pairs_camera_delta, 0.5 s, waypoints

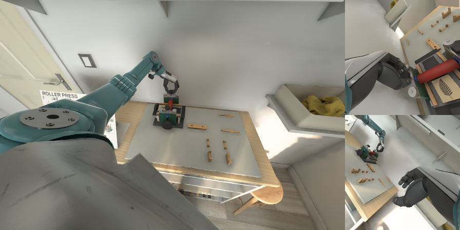R 499 199 279, -11 27 96, -21 -95 24, 40, tips 15 19 125, 24 74 126, 6 74 125. L -10 -156 751, 0 68 73, -100 5 -4, 20, tips 17 -29 124, 25 -63 126, 5 -65 124. Base. Head 41 47. Camera 1504, 0 -68 -73

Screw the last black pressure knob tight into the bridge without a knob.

R: position x=+0 y=+0 z=+0 rotation rx=+0.0 ry=+0.0 rz=+0.1 grip=+1 thumb thumb_x=+0 thumb_y=+0 thumb_z=+0 index index_x=+0 index_y=+0 index_z=+0 middle middle_x=+0 middle_y=+0 middle_z=+0 | L: position x=-13 y=-6 z=+6 rotation rx=+0.5 ry=-0.8 rz=-0.5 grip=+7 thumb thumb_x=+0 thumb_y=+3 thumb_z=+0 index index_x=+0 index_y=-3 index_z=+0 middle middle_x=+0 middle_y=-2 middle_z=+0 | base forward=+0 left=+0 turn_left=+0.0 | head pan=-0.1 tilt=+0.0
